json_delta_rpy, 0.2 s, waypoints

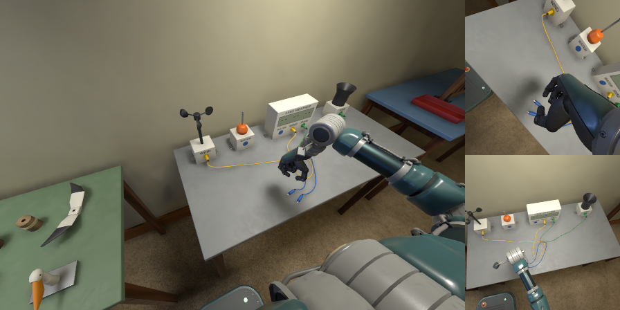R 351 -377 133, -41 -5 -91, 86 30 -41, 11, tips 17 29 106, 18 66 108, 6 43 74, -10 40 66, -22 39 60. Base. Head -24 48. Camera 123 -37 646, 61 -27 -74, -41 -91 0

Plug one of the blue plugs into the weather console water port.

{"arm": {"position": {"x": -18.8, "y": -32.2, "z": -21.2}, "rotation": {"roll": 7.5, "pitch": 3.6, "yaw": 5.7}, "grip": 0.12, "thumb": {"thumb_x": 0.0, "thumb_y": -0.1, "thumb_z": 0.0}, "index": {"index_x": 0.4, "index_y": 0.1, "index_z": -0.3}, "middle": {"middle_x": -0.2, "middle_y": 0.3, "middle_z": -0.5}, "ring": {"ring_x": 0.0, "ring_y": 0.0, "ring_z": -0.1}, "little": {"little_x": 0.2, "little_y": 0.0, "little_z": 0.1}}, "base": {"forward": -0.1, "left": 0.0, "turn_left": 0.0}}
